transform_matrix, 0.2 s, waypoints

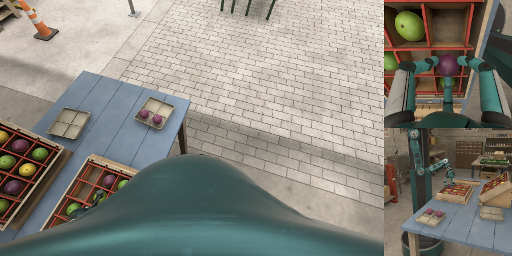R 90 331 71, 0 0 -100, -76 -65 0, 43, tips 0 -30 152, 26 15 152, -25 15 152. Base. Camera 94 -1 799, 47 -1 -88, -1 -100 0
matrix: 0.645 -0.764 -0.001 0.090 -0.764 -0.645 -0.005 0.331 0.003 0.004 -1.000 0.071; gripper: 0.043; thumb: 0.000 -0.030 0.152; index: 0.026 0.015 0.152; middle: -0.025 0.015 0.152
base: 0.000 0.000 0.000

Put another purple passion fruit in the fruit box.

matrix: 0.645 -0.764 0.000 0.090 -0.764 -0.645 -0.004 0.332 0.003 0.002 -1.000 0.071; gripper: 0.033; thumb: 0.000 -0.029 0.151; index: 0.024 0.013 0.151; middle: -0.023 0.013 0.151
